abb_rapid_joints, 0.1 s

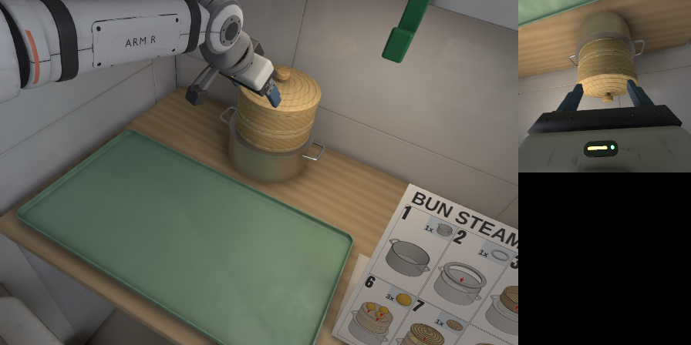R joints 2 5 95 2 41 -2, 644 -16 1053, 63 0 -78, 1 100 1, 82. Torso joints 288. Camera 145 -322 1432, 62 33 -72, 58 -80 13
MoveAbsJ [2.1,5.1,94.8,2.1,41.1,-2.5], vmax, fine, tool0;
g_MoveTo 82.1;
Set_torso [288.5];

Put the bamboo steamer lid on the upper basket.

MoveAbsJ [3.1,-2.7,103.8,3.1,40.4,-4.0], vmax, fine, tool0;
g_MoveTo 90.1;
